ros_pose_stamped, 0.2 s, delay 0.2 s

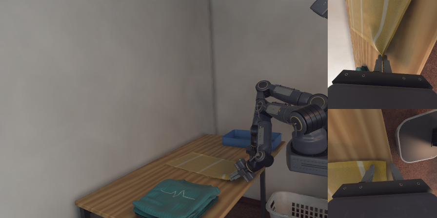R 382 -57 780, 7 -1 -100, -98 18 -7, 46. L 429 195 793, 79 0 -61, -61 0 -79, 3. Base. Camera -124 1455 1404, 61 -78 -15, -79 -61 -8
right_pose: {position: {x: 0.3816, y: -0.0568, z: 0.7799}, orientation: {x: -0.640, y: 0.767, z: -0.026, w: 0.024}}
right_gripper: {position: 0.0464}
left_pose: {position: {x: 0.4295, y: 0.1954, z: 0.7929}, orientation: {x: -0.634, y: 0.636, z: -0.311, w: 0.311}}
left_gripper: {position: 0.0027}
base: {forward: 0.0000, left: 0.0000, turn_left: 0.000}

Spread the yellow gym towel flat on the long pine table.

right_pose: {position: {x: 0.3828, y: -0.0567, z: 0.7752}, orientation: {x: -0.640, y: 0.768, z: -0.026, w: 0.024}}
left_pose: {position: {x: 0.4295, y: 0.1954, z: 0.7930}, orientation: {x: -0.634, y: 0.635, z: -0.312, w: 0.312}}
left_gripper: {position: 0.0008}
base: {forward: -0.0002, left: 0.0000, turn_left: 0.000}
